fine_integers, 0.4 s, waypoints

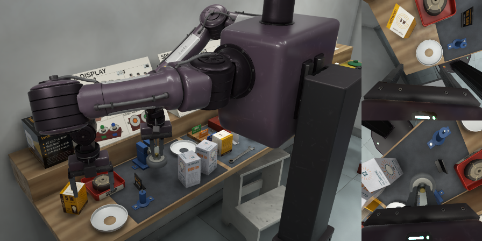R 454 53 116, 0 0 -100, 58 81 0, 21. L 403 357 153, 0 0 -100, -50 -87 0, 96. Base. Camera -343 743 810, 62 -63 -47, -72 -69 -1
45406,5286,11580,-9568,-29922,-15,2073,40279,35721,15260,-30336,8145,-29,9592,0,0,0

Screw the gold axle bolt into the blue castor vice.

45528,5319,11561,-9491,-29929,-31,0,40283,35736,15221,-30358,8140,-23,9592,20,-5,0
